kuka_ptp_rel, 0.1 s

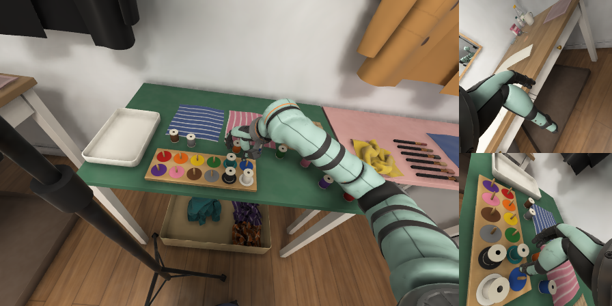R joints 50 56 -20 118 82 -98 58, 557 -207 83, 0 0 -100, 92 38 0, 48, tips 13 9 105, 18 69 106, 3 69 106. L joints 68 131 -66 123 90 -61 93, 432 529 167, 0 -1 -100, -71 -70 0, 81, tips 13 10 103, 18 -89 104, 3 -89 105. Torso joints 112. Base. Head -20 32. Camera 241 -30 486, 59 -29 -75, -32 -94 11

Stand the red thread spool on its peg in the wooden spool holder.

R: PTP_REL {A1 -1.80, A2 1.44, A3 1.59, A4 1.15, A5 0.87, A6 0.58, A7 -0.65}
R: GRIP(48.5)
